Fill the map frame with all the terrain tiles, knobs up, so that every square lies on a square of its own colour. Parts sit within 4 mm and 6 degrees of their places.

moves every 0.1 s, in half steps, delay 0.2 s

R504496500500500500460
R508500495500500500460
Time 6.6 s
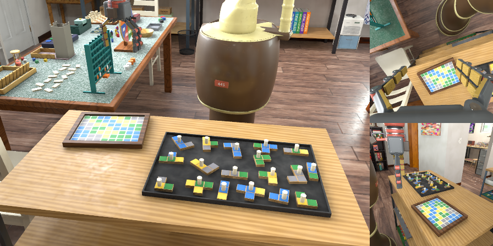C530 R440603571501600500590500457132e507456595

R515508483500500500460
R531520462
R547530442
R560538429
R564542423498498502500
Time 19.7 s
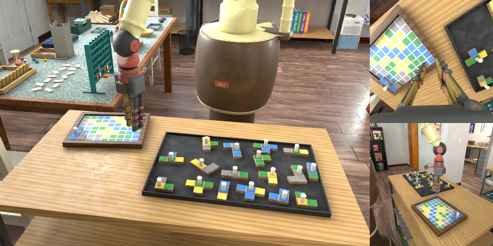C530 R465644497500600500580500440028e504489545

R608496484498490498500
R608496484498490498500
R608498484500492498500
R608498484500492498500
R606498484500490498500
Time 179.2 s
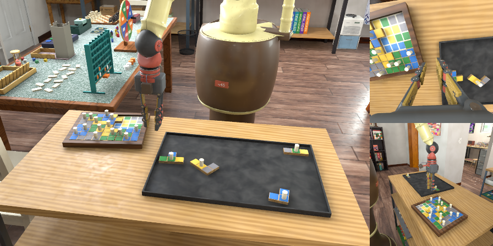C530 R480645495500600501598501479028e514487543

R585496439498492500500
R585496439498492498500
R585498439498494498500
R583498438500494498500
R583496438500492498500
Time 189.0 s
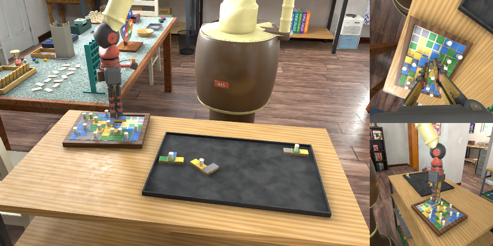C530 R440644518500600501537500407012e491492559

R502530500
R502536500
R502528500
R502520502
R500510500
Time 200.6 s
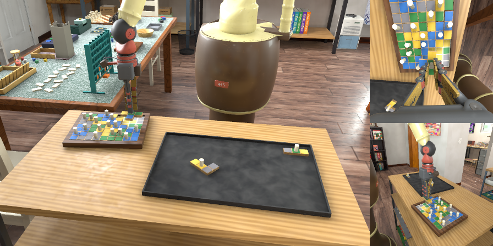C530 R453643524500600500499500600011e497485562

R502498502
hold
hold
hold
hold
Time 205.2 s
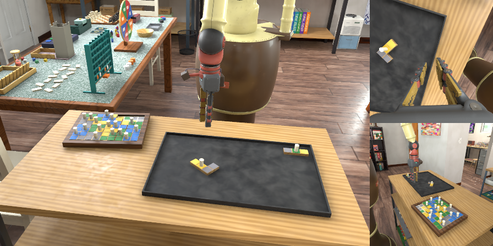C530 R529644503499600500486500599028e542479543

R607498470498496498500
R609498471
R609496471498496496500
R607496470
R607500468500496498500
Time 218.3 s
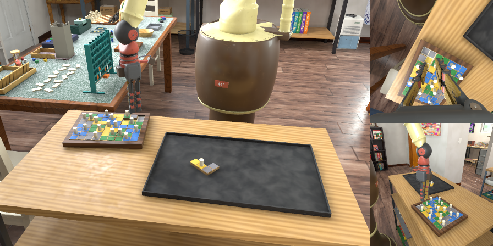C530 R459645525501600501549500413028e499485561

R581496418498476500500
R581496418498478498500
R579496416500478498500
R577496414498478500500
R579496416498476500500
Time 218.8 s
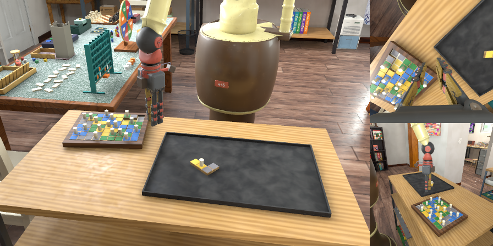C530 R480644503500600501566501425028e512486548

R581498418498476498500
R577498418498476498500
R577502418498478498500
R575506418498478498500
R572514421498478500500
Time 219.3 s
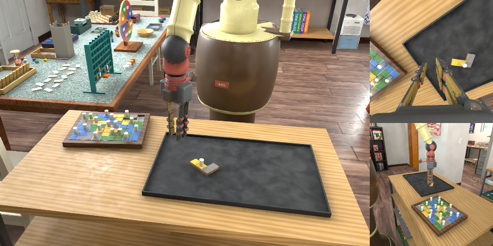C530 R501645480500600501581501441028e525489536

R564516433498480500500
R548514448498484498500
R533508466498488498500
R517504483
R507500491
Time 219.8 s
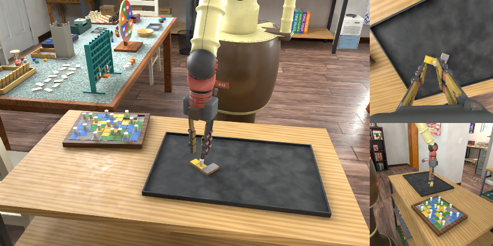C530 R516649463500600502589501455028e534497526

hold
Re495502488
hold
hold
hold
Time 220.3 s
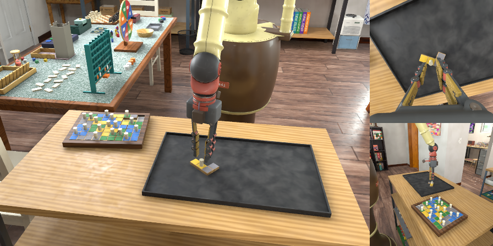C530 R517650462500600501590500456028e534497525

hold
hold
R498496506
R496496506
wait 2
R500496502
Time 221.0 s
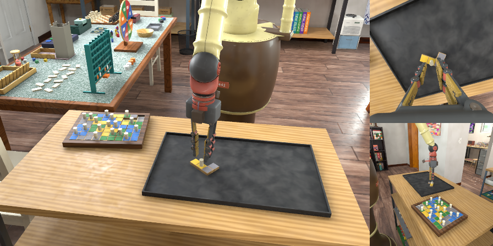C530 R517650462500600501590500456028e534497525

hold
R498508504
R496522506
R496528506
R498524504
R500512504
hold
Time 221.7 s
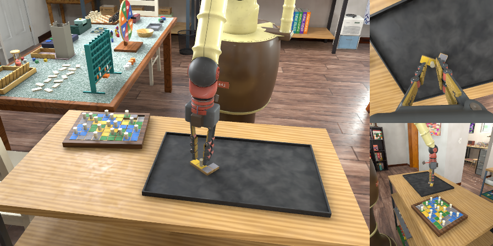C530 R516654463501600501590500456028e533500524

hold
R500496504500500500472
hold
hold
hold
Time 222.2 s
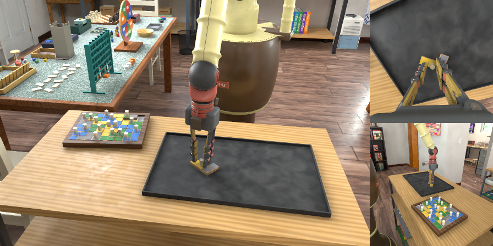C530 R516656463500600501590500456028e533501523

hold
hold
hold
hold
hold
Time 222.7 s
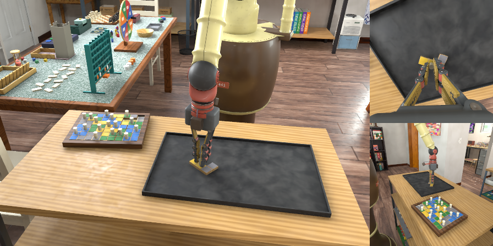C530 R516656463500600501590500456012e533501523

hold
R500480502
R500462502
R498440502
R495430508500498500500
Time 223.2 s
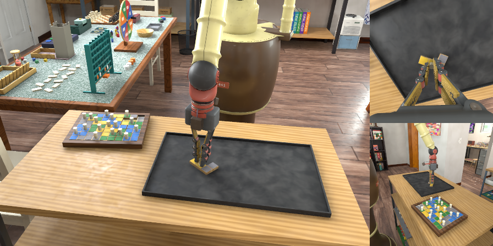C530 R516654463500600501590500456011e534499525

R482438521500492500500
R467456537500486500500
R447478558500480498500
R434490573500476500500
R427498582502474500500
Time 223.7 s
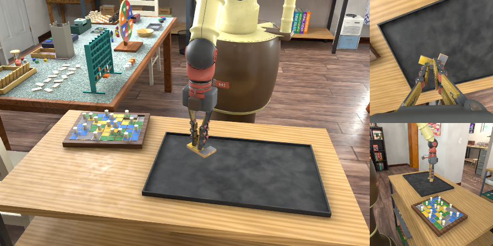C530 R511640468500600500593500463011e531488533

R427496584502474502500
R427496584502474502500
R427496582502474500500
R425498582502474500500
R425498582500474502500
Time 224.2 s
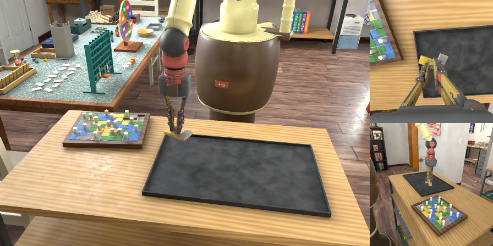C530 R492640489501600500599499486011e519483543

R427498584500474502500
R427496584502474502500
R427500582502474502500
R427504580502474500500
R432508579502474500500
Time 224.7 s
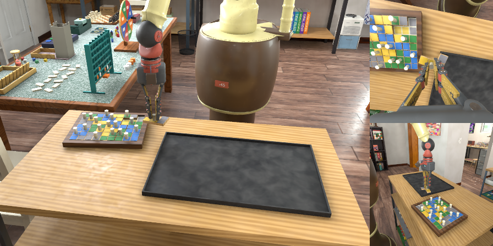C530 R472640510501600500600499510011e507481555

R436510575502476502500
R447512562502480502500
R460510545502484502500
R478504528502490502500
R489500515500496502500
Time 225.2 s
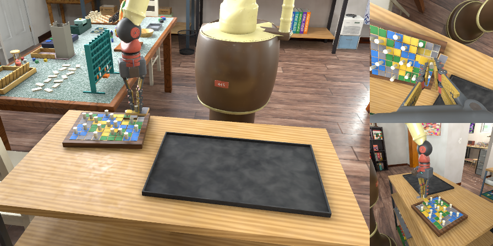C530 R455643529502600500595498531011e497484564

R498498506
hold
hold
hold
hold
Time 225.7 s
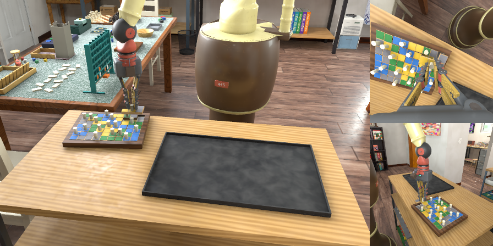C530 R453644532501600501594499534011e496484565

R504496498
R506496498
hold
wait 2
R502516500500498500500
R500532498
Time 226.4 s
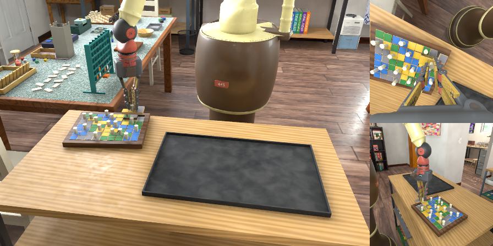C530 R453644531501600501594499534011e496484565

R502538500500498502500
R502528500
R504520502
R504510500
R504506500
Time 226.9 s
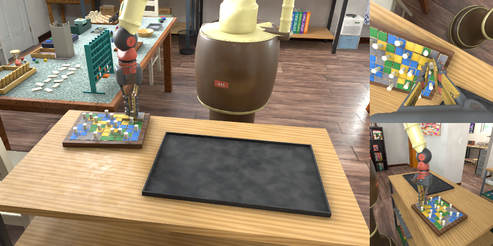C530 R453651531500600501594499535011e493490562

R502504500
hold
hold
R504500502500500500513
hold
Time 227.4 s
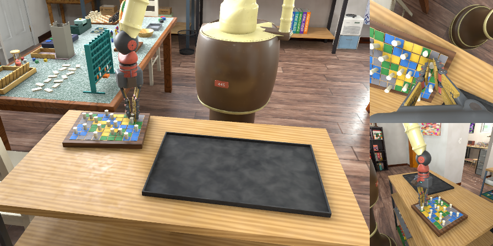C530 R453654531500600501594500535011e492491562

hold
hold
hold
hold
R502486502
R502470502
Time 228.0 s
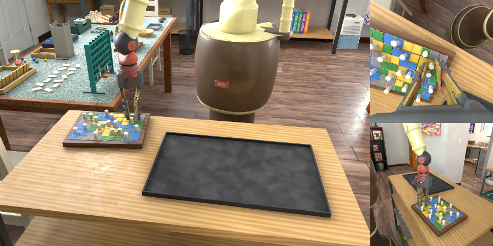C530 R453654531500600501594500535024e492492562

R502450500
R500430500
R498418498500500500540
R490416497500500500540
R484422495500500498540
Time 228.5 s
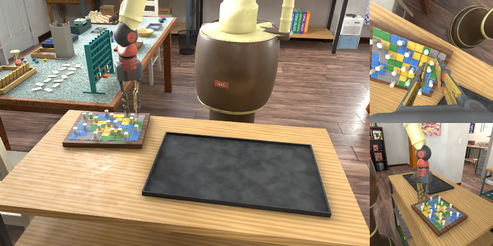C530 R453643531500600500594500535024e497482566

R479428492500500498540
R481444492500500500540
R484462495500500500540
R492482499500500498540
R494492500500500500540
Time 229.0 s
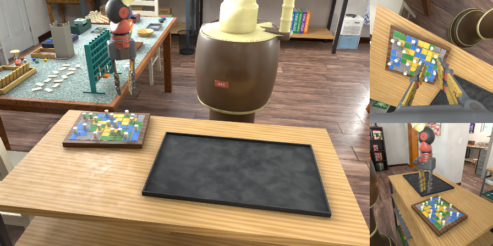C530 R448625529500600500594500535041e501474570

R498496500500500500540
R502496500500500500540
R504496500500500502540
R504496500500500502540
R502496500500500500540
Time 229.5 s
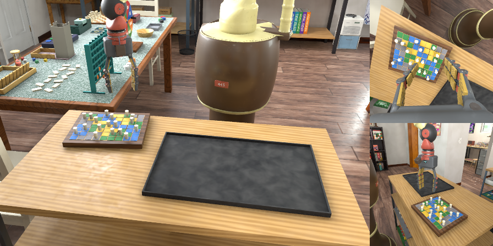C530 R446624529501600500594500535086e501474570

R502496502500500500533
hold
hold
hold
hold
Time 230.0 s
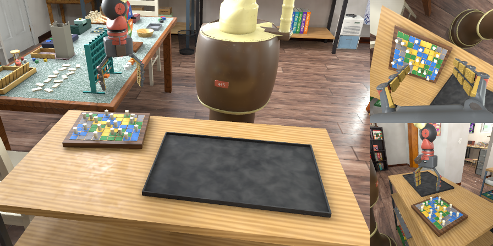C530 R446624529500600500594500535129e501474570

hold
hold
hold
hold
hold
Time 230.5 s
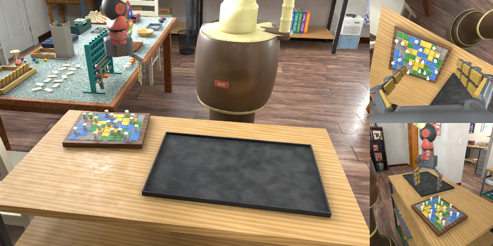C530 R446624529500600500594500535132e501474570

hold
hold
hold
hold
hold
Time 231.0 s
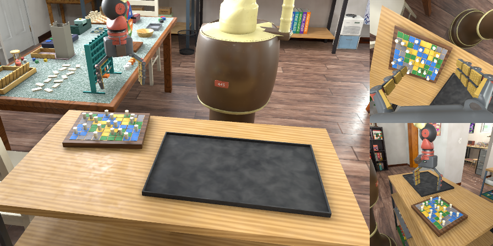C530 R446624529500600500594500535132e501474570

done
